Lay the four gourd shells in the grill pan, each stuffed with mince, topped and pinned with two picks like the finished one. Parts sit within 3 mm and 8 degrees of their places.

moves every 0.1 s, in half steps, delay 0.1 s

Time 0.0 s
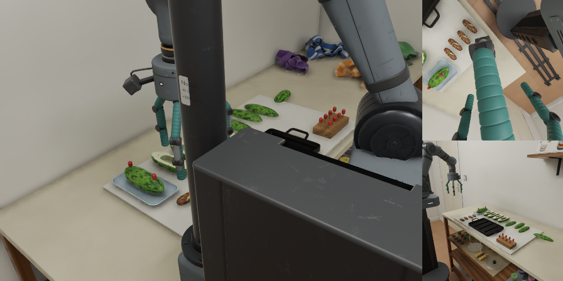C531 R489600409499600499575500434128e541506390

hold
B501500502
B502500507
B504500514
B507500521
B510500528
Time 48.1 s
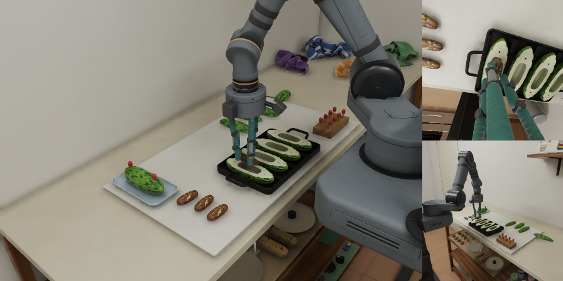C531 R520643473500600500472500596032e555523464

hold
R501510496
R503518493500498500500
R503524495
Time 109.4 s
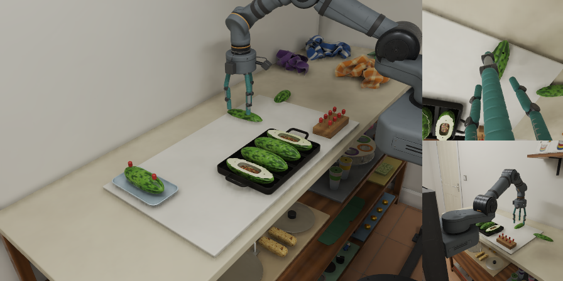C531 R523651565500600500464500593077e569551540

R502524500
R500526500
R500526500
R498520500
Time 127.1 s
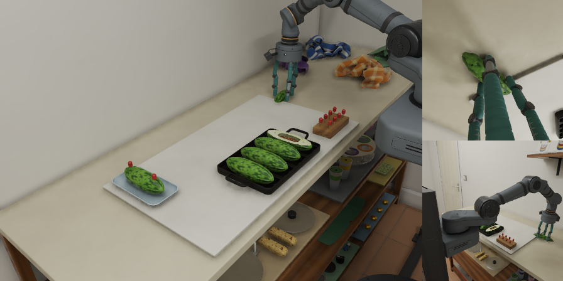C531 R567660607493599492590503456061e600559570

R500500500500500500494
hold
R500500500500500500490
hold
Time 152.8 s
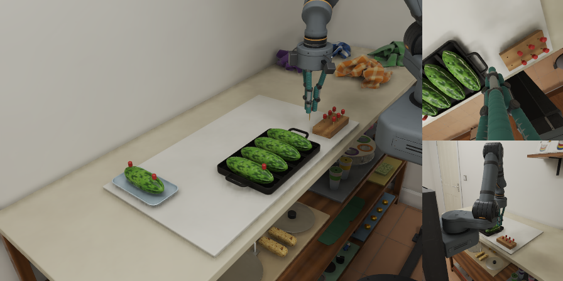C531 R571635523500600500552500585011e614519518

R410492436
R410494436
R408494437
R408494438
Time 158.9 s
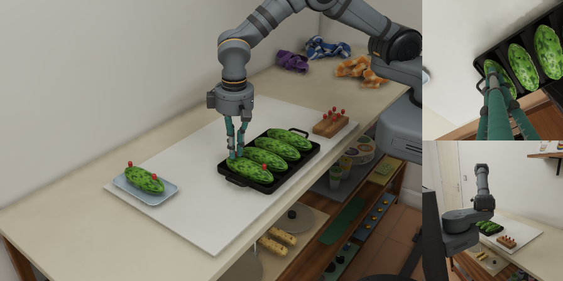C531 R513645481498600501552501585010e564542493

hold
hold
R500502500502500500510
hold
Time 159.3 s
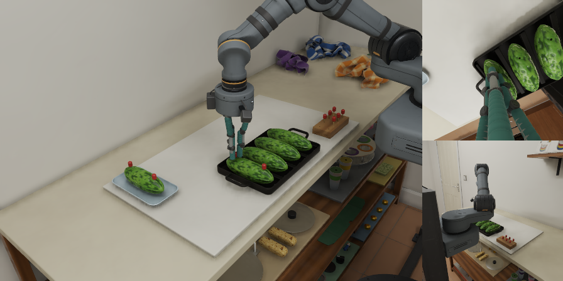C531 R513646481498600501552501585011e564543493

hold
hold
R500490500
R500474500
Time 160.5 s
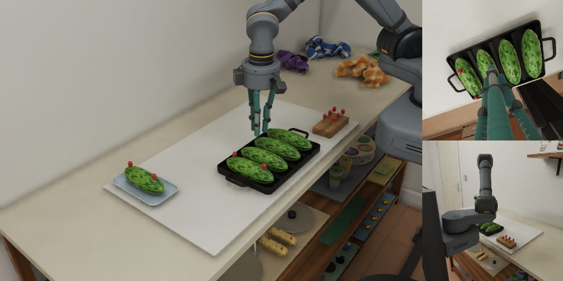C531 R531634493497600501534500594021e582529502

R587500558501478496500
R585500561501478496500
R585500559499478496500
R587500558500478498500
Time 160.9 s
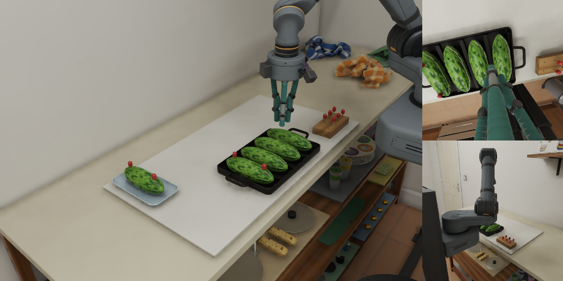C531 R551634508498600501516500599021e596523509

R587500558500478498500
R587500558500478498500
R585500559501478496500
R585500559501478496500
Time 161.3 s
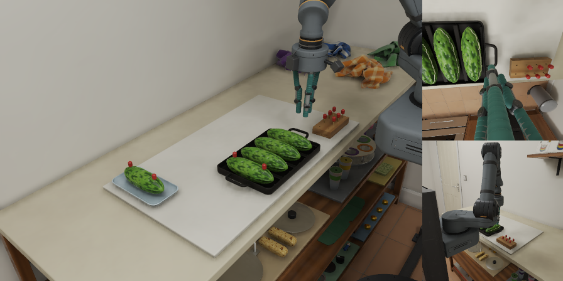C531 R570634520498600500499500600021e611519516

R585500559500476498500
R587500558500476498500
R587504558502478498500
R585510559502478498500
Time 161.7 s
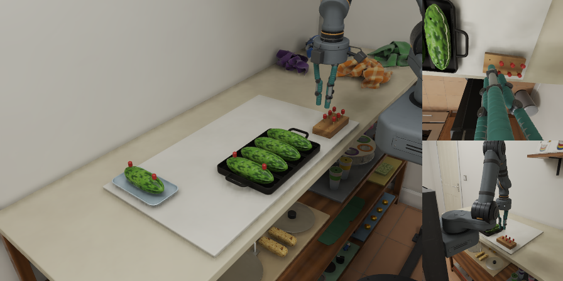C531 R588634533499600500482500598021e625516520

R576516552500478498500
R563526543500478498500e529510521
R545530530502478498500
R523528514502482498500
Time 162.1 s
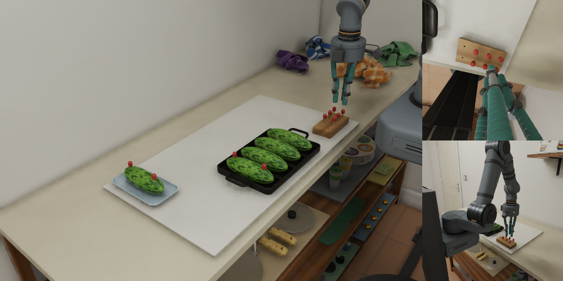C531 R603639544499600499466500594021e633517525

R507520505502490498500
R500510502
hold
R502500500500500500500
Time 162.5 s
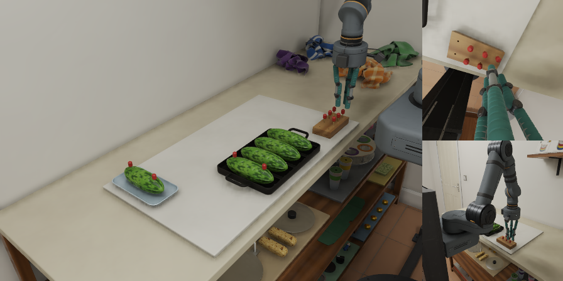C531 R605642545500600500460500592021e632519527

R500500500
hold
R498504500
R500514498
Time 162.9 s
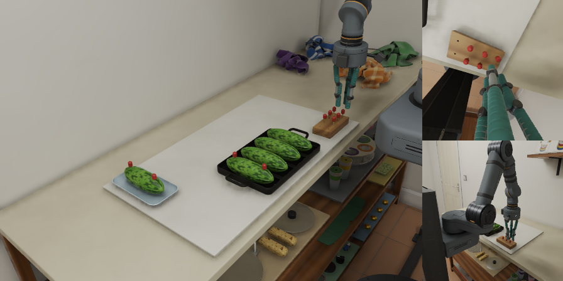C531 R605642545500600500460500592021e632519527

R500524498
R500528500
R500524500
R500516500e500512502
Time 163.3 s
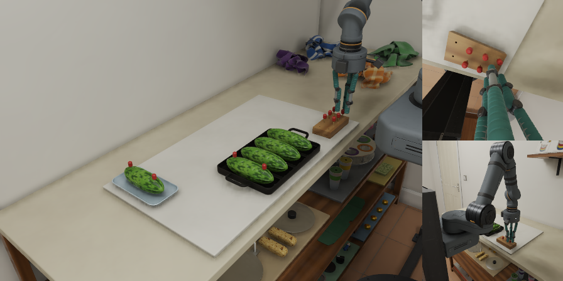C531 R605647545500600500460500592021e629521529

R500508500
hold
hold
R498500500
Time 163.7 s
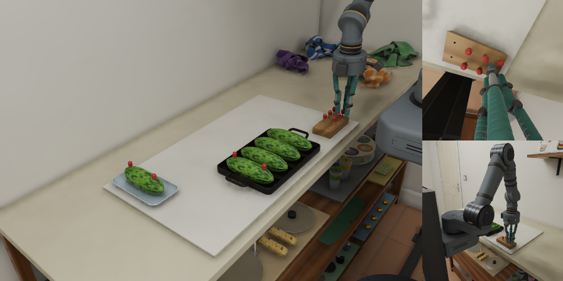C531 R605649545500600500460500592021e629523530

hold
R500500500500500500488
R500500500
hold
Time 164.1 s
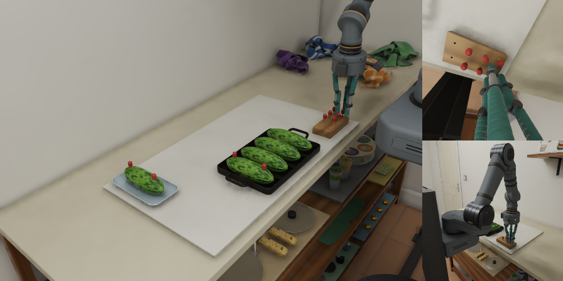C531 R605649545500600500460500592021e629523530

hold
hold
R500500500500500500496
R500500500500500500496
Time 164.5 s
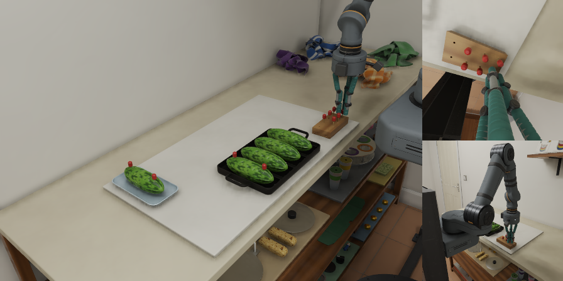C531 R605649545500600500460500592011e629523530

hold
R500494500
R500484500
R500470500
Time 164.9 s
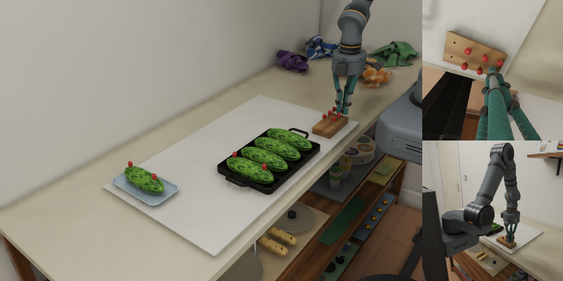C531 R605648545500600500460500592010e629523529

R500460500
R495450497
R487440488
R471438469
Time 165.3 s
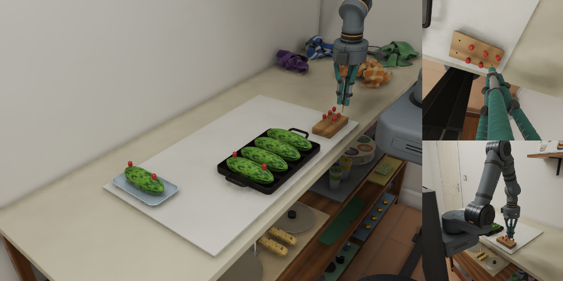C531 R605638544500600500460500592010e634519526

R451448446
R434466432
R426484423
R423494419
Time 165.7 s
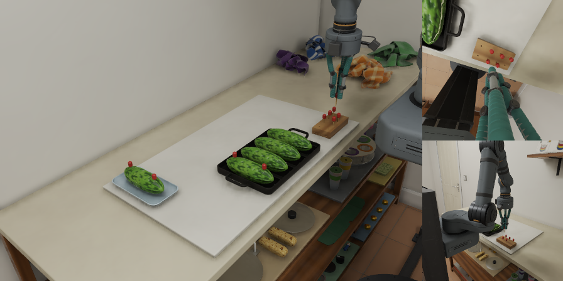C531 R594629532500600501460500592010e635515519

R425500419
R425500421498500502500
R427500421
R427500421
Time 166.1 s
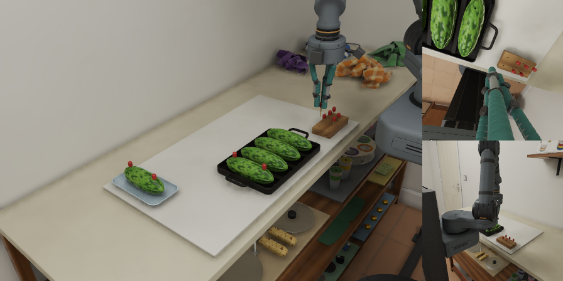C531 R580628517501600500460500592010e623516514

R425502421
R425502421e439520467
R425500421
R427502421
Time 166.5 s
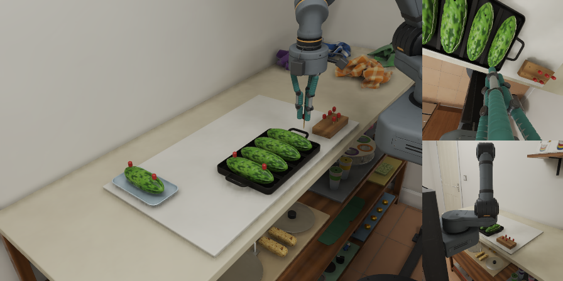C531 R562628498501600500460500592010e610519508

R426506423
R431512430500500502500
R443520440
R461524457
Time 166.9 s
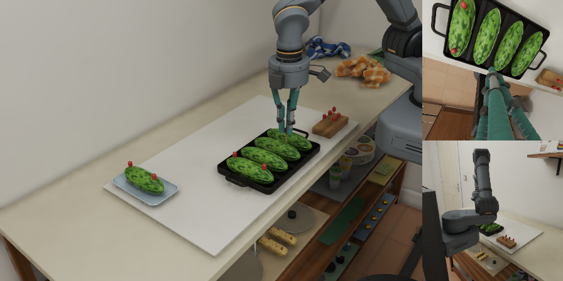C531 R547630482501600500460500592010e595524499

R479524476
R490518492
R498510498
hold
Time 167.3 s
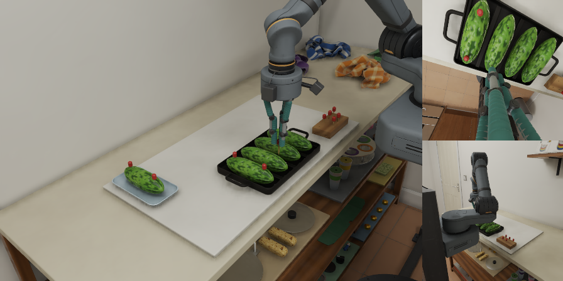C531 R543635477500600500460500592010e588527495

hold
hold
R500502502
R500506502
R500510500
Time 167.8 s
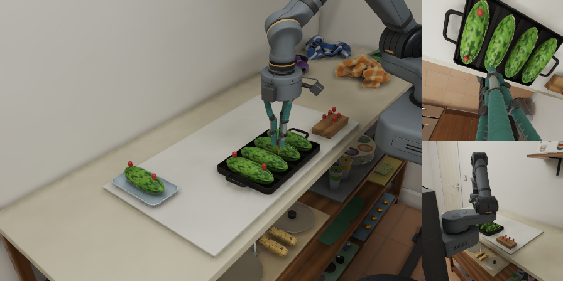C531 R543635477500600500460500592010e588528495

R500512500
R500512500
R500510500
R500510500
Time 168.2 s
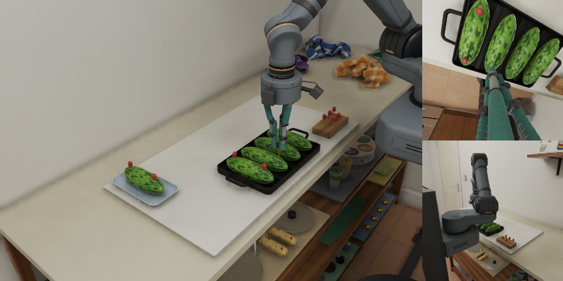C531 R543637477500600500460500592010e587529494

R500510500
R500510500
R500512500
R500512500
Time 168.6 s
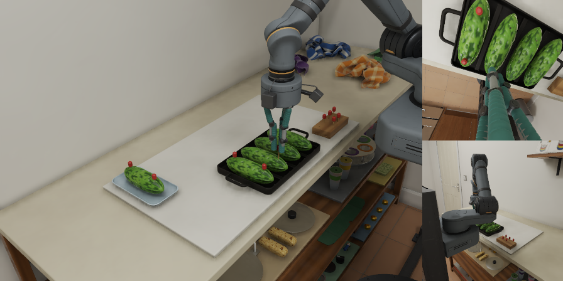C531 R543640477500600500460500592010e586530494

R500510500
R500510500
R500510500
R500510500
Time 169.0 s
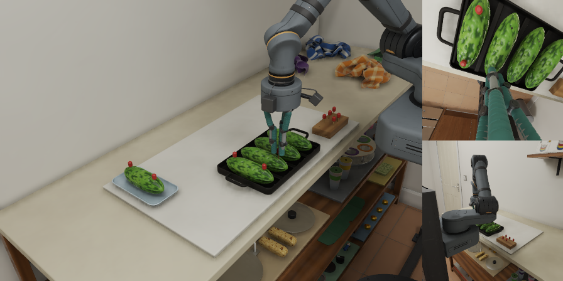C531 R543642477500600500460500592010e585531494

R500512500
R500512500
R500508500
R500506500
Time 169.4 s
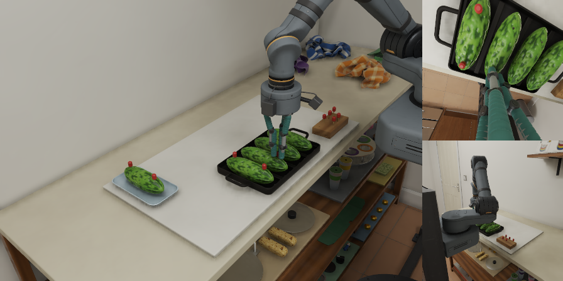C531 R543645477500600500460500592010e584532493

R500506500
R500506500
R500506500
R500508500
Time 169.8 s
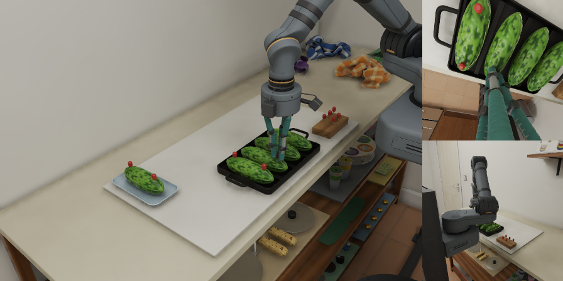C531 R543645477500600500460500592010e584532493

R500510500
R500510500
R500500500
hold
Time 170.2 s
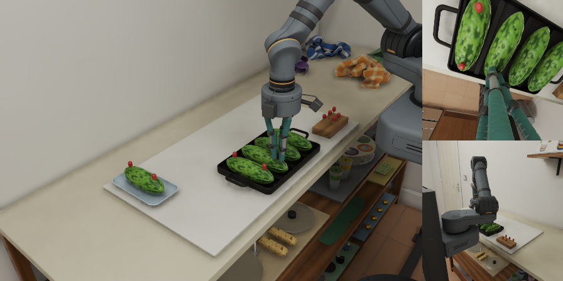C531 R543646477500600500460500592010e584533493

hold
hold
hold
hold
R500498502
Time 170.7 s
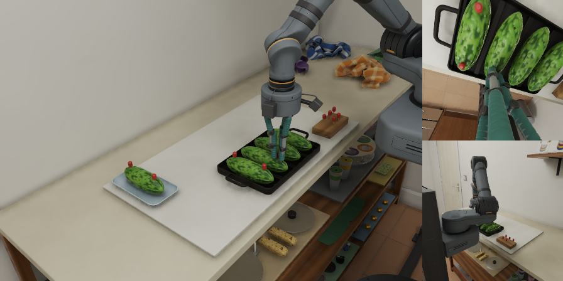C531 R543646477500600500460500592010e584533493

R500494502
R498494500
hold
hold
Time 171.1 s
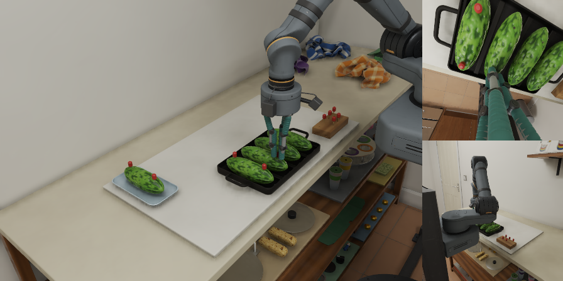C531 R543645477500600500460500592010e584532493

hold
hold
R500502500
R500506500
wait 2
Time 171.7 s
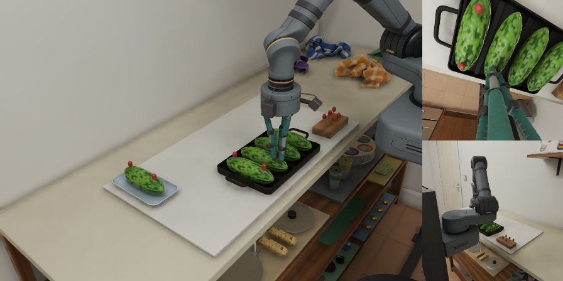C531 R543646477500600500460500592010e584533493

hold
R500502500500500500510
hold
hold
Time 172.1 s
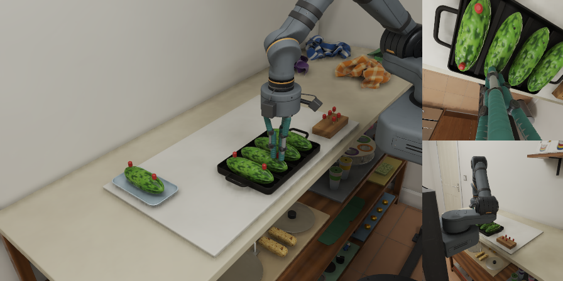C531 R543646477500600500460500592012e584533493

hold
R500496500
R500482500
R503466504
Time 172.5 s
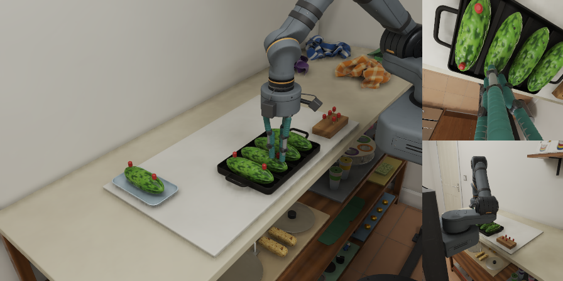C531 R543645477500600500460500592021e584532493

R511452514500506500500
R522448530500516500500
R539458553500522500500
R555472571500524500500
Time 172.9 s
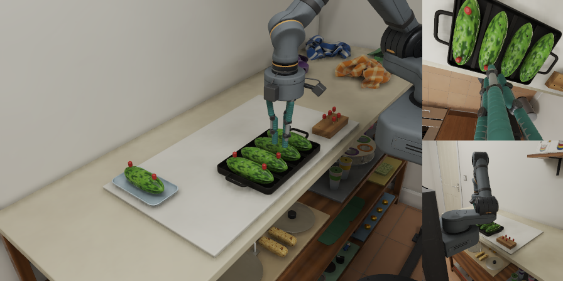C531 R546635482499600500467500594021e590527496

R562484579500526500500
R563494581500526498500
R561500582500524498500
R561500582500524498500
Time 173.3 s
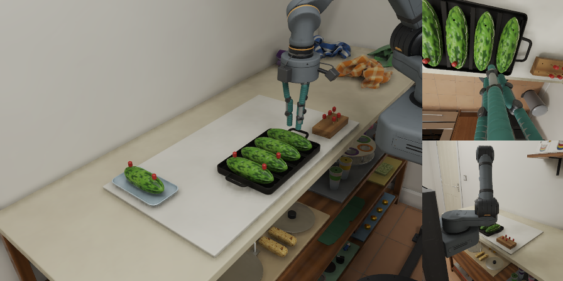C531 R559632499499600500485500599021e603521506

R562500579502526500500
R562500579502526500500
R563500581502526498500
R561502582500524498500
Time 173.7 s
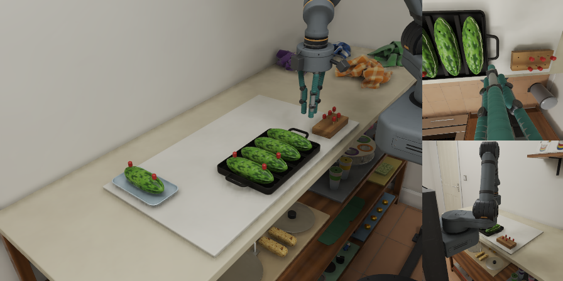C531 R572632516499600500504500600021e614518513

R561508580500524498500
R560516578502526500500
R549528564502526500500
R536536546502524500500e505516524
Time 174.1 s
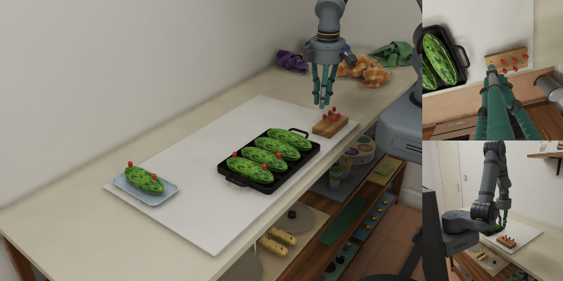C531 R585635533499600500523501597021e623518520

R520536527502520498500e495520517
R508528511500514500500e490518512
R503514504500508500500
R500504500
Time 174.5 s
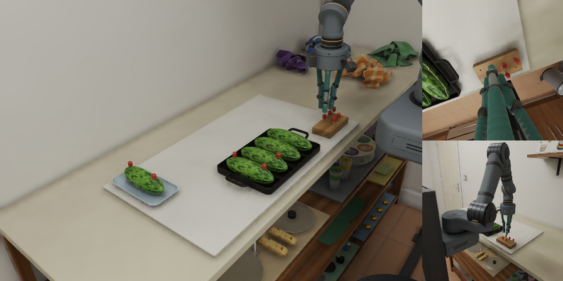C531 R589642538500600499536501593021e623521525

hold
hold
R498506498
R495512497
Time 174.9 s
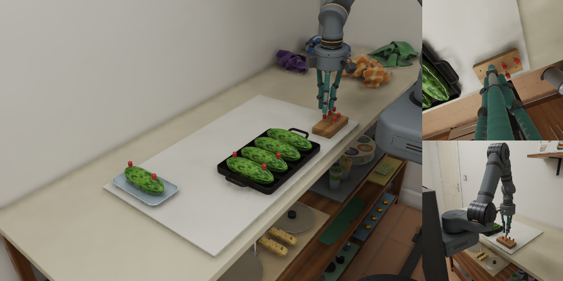C531 R589642538500600500536500593021e622521525

R495518497
R498520498
R502522500
R502520500
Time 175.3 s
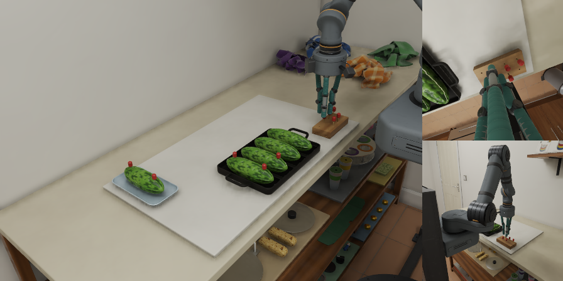C531 R588646538500600500536500593021e619523526

R500516500
R498508500
R498504500
hold
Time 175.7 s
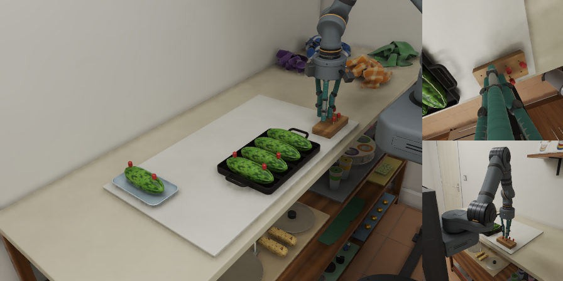C531 R588649538500600500536500593021e617525526

hold
hold
R500500500500500500488
hold
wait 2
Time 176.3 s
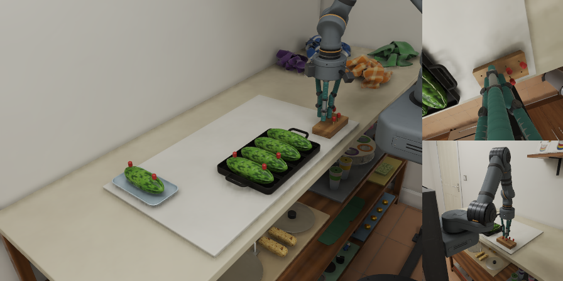C531 R588649538500600500536500593015e617525526

R500500500500500500495
hold
hold
R500500500500500500504
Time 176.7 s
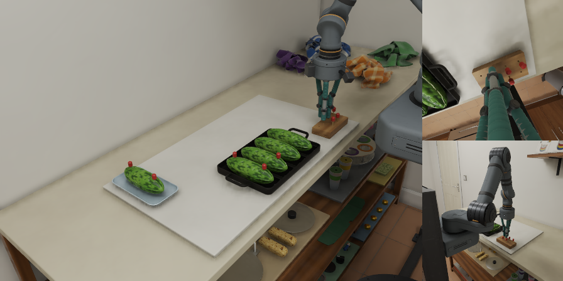C531 R588649538500600500536500593011e617525526

R500494500
R500484500
R502470500
R502460500
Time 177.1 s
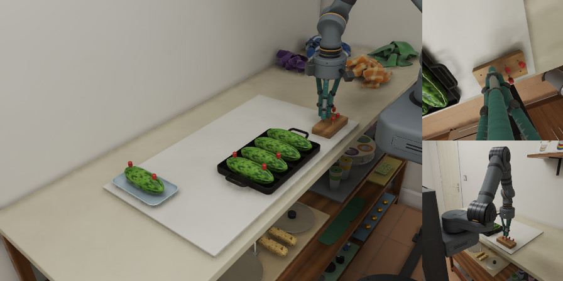C531 R588648538500600500536500593011e618524526

R488458492
R463460477
R437468459
R418478447
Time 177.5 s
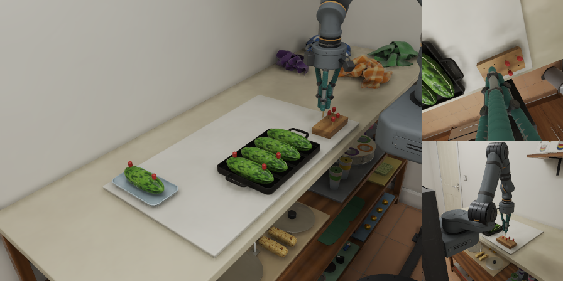C531 R587640537500600500536500593011e622520523

R410486438500500500500
R408490437
R408490438500500502500
R406490437
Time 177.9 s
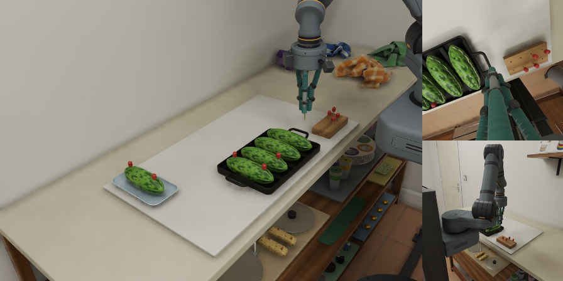C531 R567635523501600500536500593011e610521518

R406490437
R408490437
R408490438
R406494439
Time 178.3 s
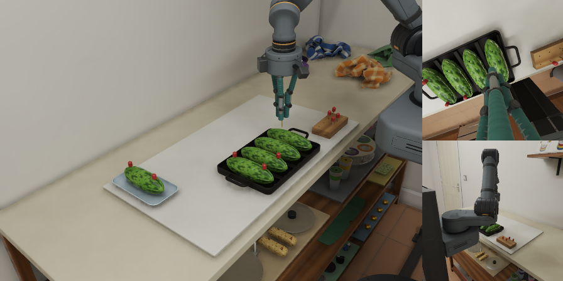C531 R547632509501600500536500593011e595525511

R413500442e439530467
R425506450e443534470
R446512464
R468516480
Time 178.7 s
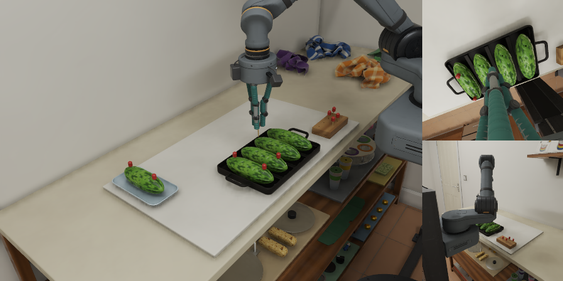C531 R529632497501600500536500593011e580531504

R486516491
hold
hold
hold
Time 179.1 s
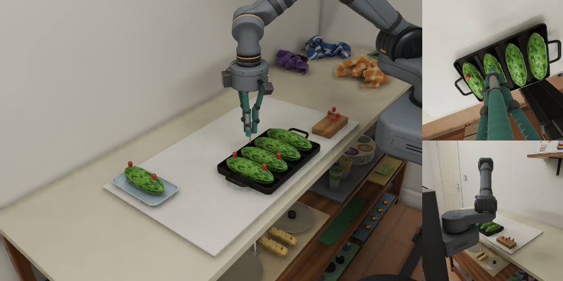C531 R524635494500600500536500593011e576534502

R500500500
R498502500500500502500
R496506499501500504500
R498510498499500506500
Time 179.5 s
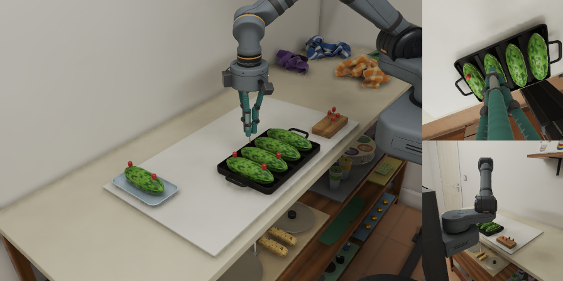C531 R524635494499600500536500593011e576534502

R498512498
R500510500
R500510500
R500510500
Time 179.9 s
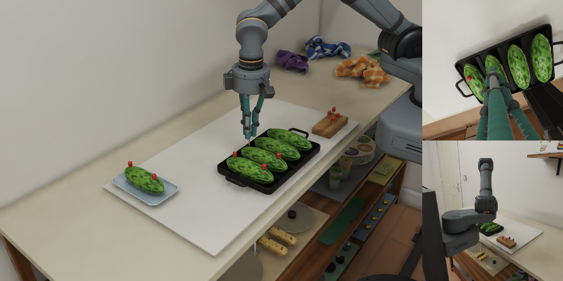C531 R524637494497600500536502593011e577534502

R500510500
R500510500
R500510500
R500510500
